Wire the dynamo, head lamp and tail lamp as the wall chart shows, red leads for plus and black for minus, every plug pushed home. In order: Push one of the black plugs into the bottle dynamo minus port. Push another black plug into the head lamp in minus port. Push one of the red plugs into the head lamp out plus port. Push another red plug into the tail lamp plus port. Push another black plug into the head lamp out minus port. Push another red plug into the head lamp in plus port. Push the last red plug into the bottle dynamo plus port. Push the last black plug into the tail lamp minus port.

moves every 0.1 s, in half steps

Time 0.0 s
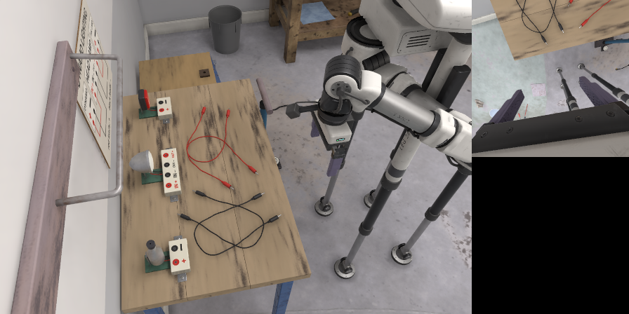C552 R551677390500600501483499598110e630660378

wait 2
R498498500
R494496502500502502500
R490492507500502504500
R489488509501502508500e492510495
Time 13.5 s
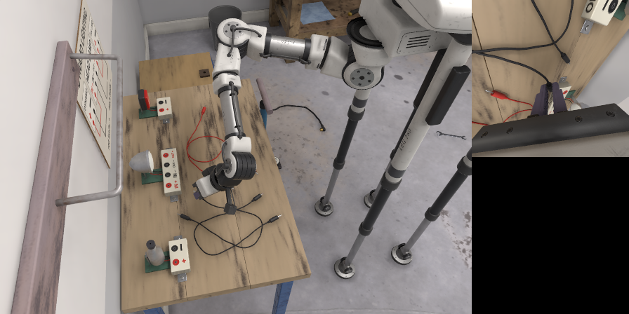C552 R470734397448584516425463445010e497655473

R503474456450548507500
R501476454452548507500
R499478454452546509500
R499480452452548509500
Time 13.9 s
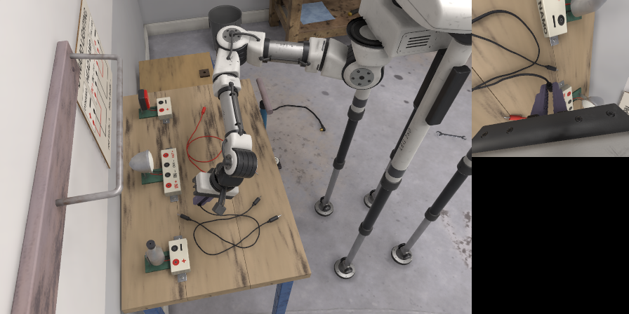C552 R471729387447585505416448487010e497661474

R497482452450548507500
R495482450450548507500
R493484450451546509500e499540484
R493486450451546509500e499536482
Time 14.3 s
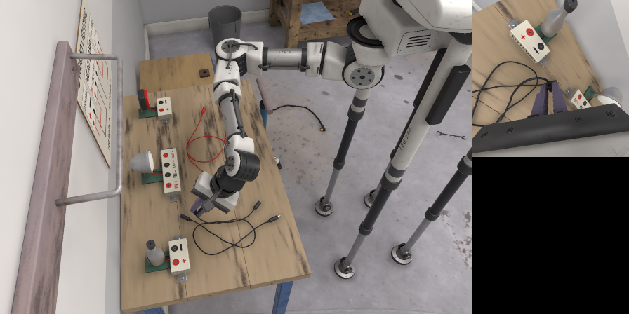C552 R470725378443582494422448533010e496669472

R489488451451548509500
R485492451450548507500
R483492451450548507500
R479496455450548507500
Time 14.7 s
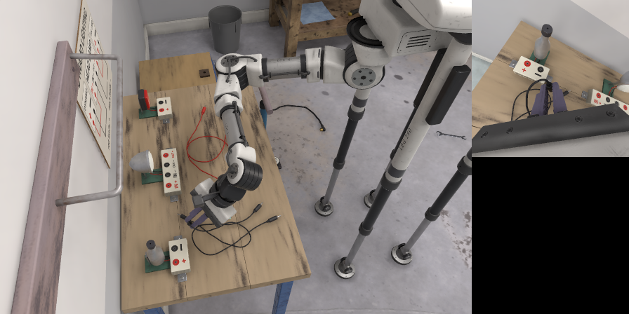C552 R467723368436576487441463572010e497678467

R475500458452548509500
R468506464452546509500e508548471
R466510468452544509500e510548473
R465514478458540507500e511544481
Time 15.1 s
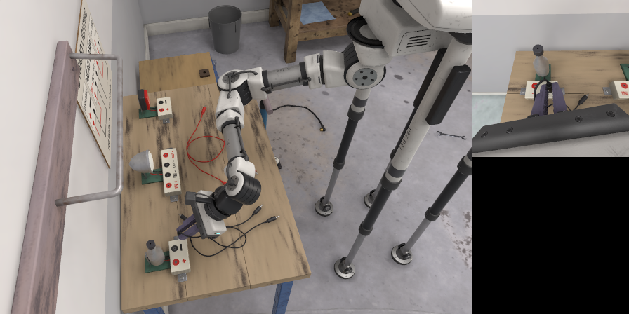C552 R461725361428568485470489595010e498688461

R469516486466532504500e511538483
R473516492480520503500
R480514495490508503500
R488508497
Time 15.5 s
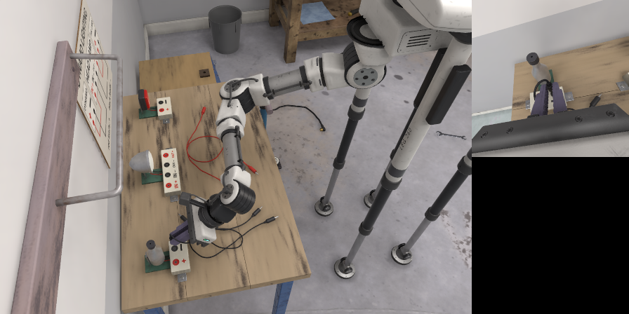C552 R456728359425565486482501598010e500694458

hold
hold
R500500500
hold
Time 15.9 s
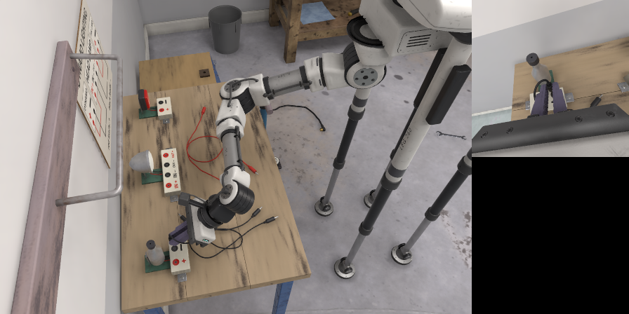C552 R456728359425565485481501598010e500694458

hold
hold
hold
R500510500
R500522500
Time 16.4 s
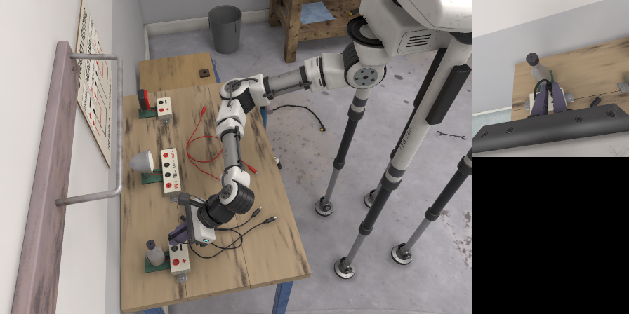C552 R456728359425565485481501598010e500694458

R500528500
R500526500
R500522502
R500518502
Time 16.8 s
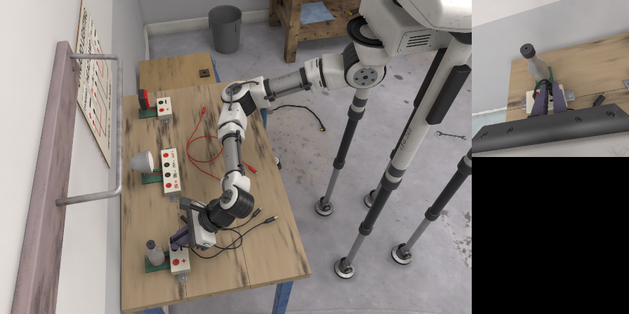C552 R456733359426565485481501598010e501697458

R500514500e500500500
R500514500
hold
hold
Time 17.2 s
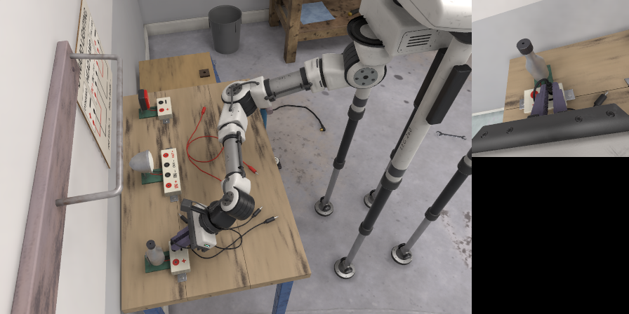C552 R456735359425565485481501598010e501697459

hold
hold
hold
R500510500
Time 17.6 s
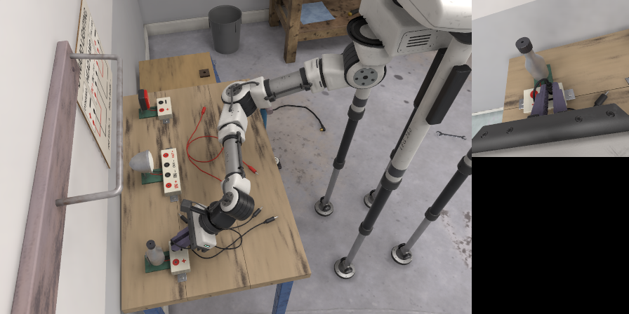C552 R456736359425565485481501598010e501698459

R500520500
R500526500
R498530500
R498532500
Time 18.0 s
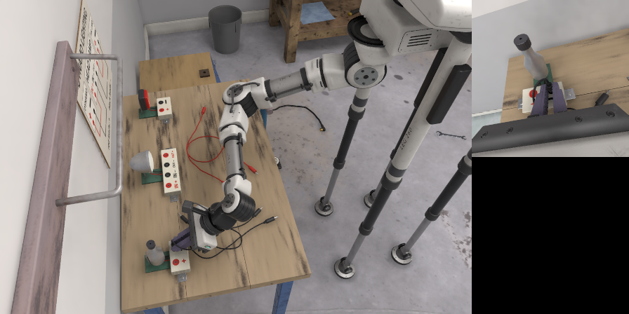C552 R456738359424564485481501598010e502699459

hold
R498512500
R500500500
R500496500
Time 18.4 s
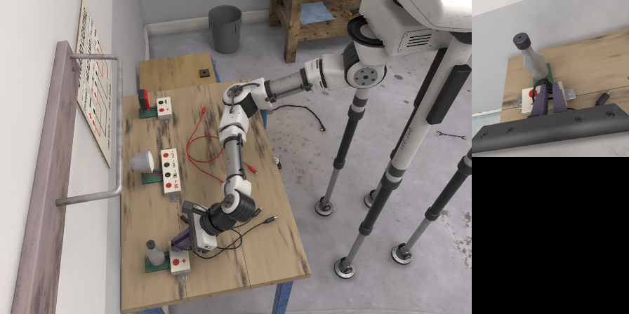C552 R456737359425564485481501598010e502699459

hold
hold
R500496500500500500515
hold
hold
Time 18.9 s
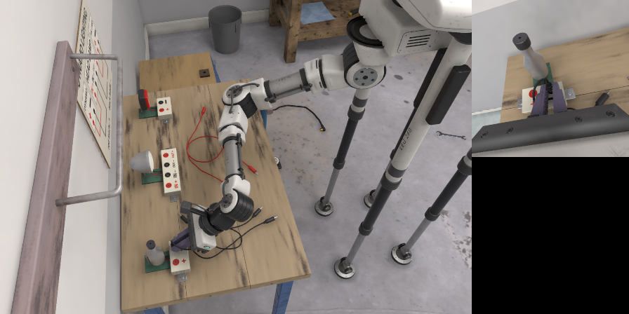C552 R456737359426565485481501598010e502699458

hold
hold
hold
R504498502
